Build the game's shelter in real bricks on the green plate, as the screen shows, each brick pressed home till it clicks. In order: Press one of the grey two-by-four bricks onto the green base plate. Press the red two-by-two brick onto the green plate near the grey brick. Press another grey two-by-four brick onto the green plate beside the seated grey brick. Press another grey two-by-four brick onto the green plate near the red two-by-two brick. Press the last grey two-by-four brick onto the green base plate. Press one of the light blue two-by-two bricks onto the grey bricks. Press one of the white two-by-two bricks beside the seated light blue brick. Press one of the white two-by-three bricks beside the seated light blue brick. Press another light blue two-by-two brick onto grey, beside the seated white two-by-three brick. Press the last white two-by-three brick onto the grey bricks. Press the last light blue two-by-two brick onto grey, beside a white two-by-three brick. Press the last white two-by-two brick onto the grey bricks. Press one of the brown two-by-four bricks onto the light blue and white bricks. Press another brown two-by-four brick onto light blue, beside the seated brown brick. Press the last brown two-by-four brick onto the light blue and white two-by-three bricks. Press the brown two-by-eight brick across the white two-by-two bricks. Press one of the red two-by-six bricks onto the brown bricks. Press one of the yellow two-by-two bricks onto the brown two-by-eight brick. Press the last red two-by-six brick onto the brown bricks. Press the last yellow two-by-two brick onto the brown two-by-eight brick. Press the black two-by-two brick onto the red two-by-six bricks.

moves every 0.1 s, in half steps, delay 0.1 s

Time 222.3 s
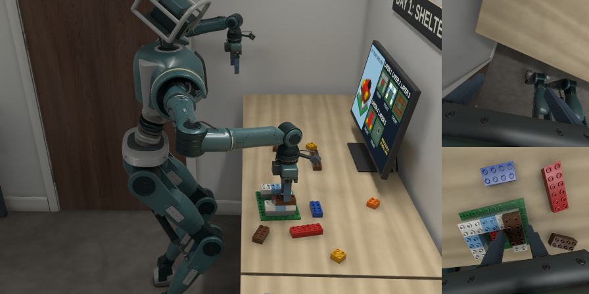C528 R547715569500600500507500400038e475651545 L514687786500600500513500401110e447651813

R449496433500448500500
R448508431500436500500
R446518429500432502500
R450524431500430500500
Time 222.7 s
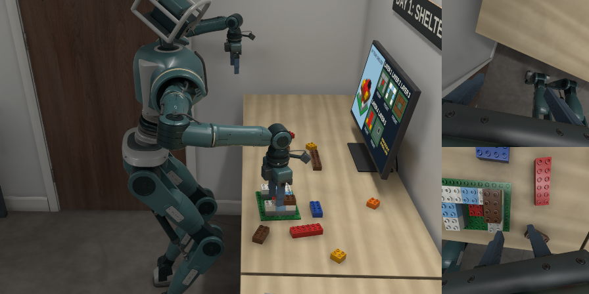C528 R538714556500600500540500408043e465646544 L514687786500600500513500401110e447651813

R455530440500430500500
R465532453498432500500
R479532470498442500500
R490528485500454500500
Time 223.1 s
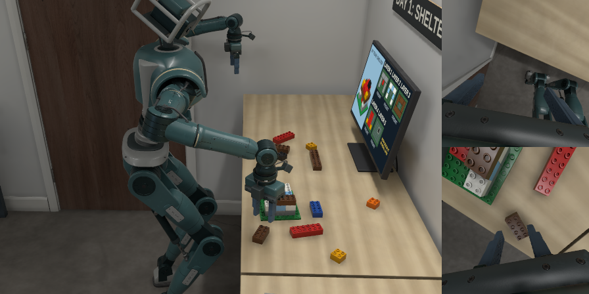C528 R528721543500600500583500444043e457641545 L514687786500600500513500401110e447651813

R495516494500474502500
hold
R500500500
hold
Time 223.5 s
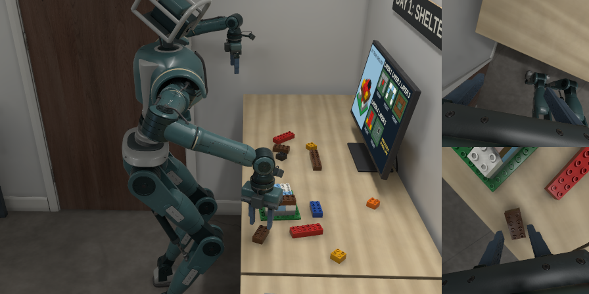C528 R527724541499600500591501458043e458641545 L514687786500600500513500401110e447651813

R502504500
R502518502
R500534502500498500500
R500538500
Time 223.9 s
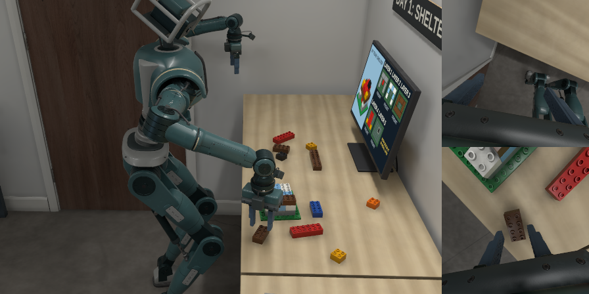C528 R527728542499600500591501458043e459642545 L514687786500600500513500401110e447651813

R500534500
R502522500
R500512500
R500504500
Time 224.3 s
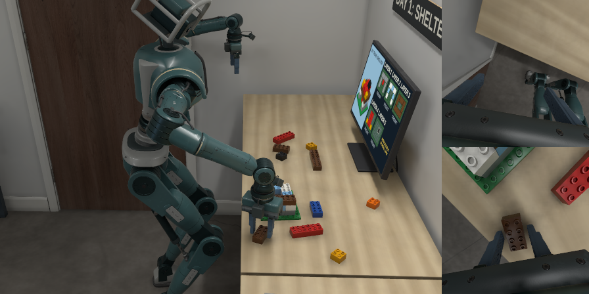C528 R528733542499600500591501458043e461643545 L514687786500600500513500401110e447651813

R500502500
R500500500500500498460
R500500500500500500460e492508499
R500500500500500500460e494510499
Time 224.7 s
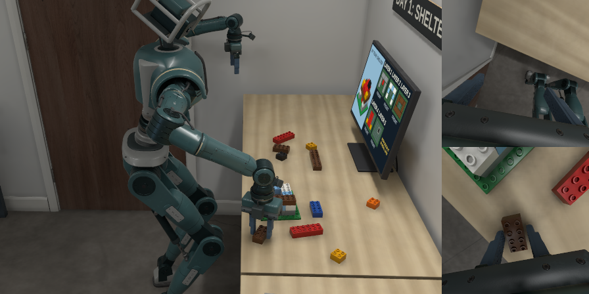C528 R527733542500600500591500458036e461643545 L514687786500600500513500401110e447651813

Re500502500
R500496500
R500472502
R505446508
